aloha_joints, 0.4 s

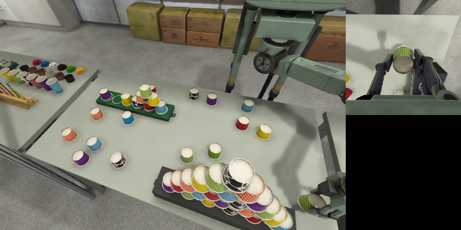R joints -55 99 82 75 -96 -100 69, 803 176 911, 1 1 -100, 100 -1 1, 51. Torso joints 607. Base. Camera 1037 -183 1517, -57 -25 -78, -33 94 -7
[-0.956, 1.729, 1.424, 1.306, -1.677, -1.746, 1.209, 0.43, 0.607, 0.000, 0.000, 0.000]

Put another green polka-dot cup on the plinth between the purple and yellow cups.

[-0.935, 1.781, 1.351, 1.509, -1.769, -1.798, 0.961, 0.42, 0.608, 0.000, 0.000, 0.000]
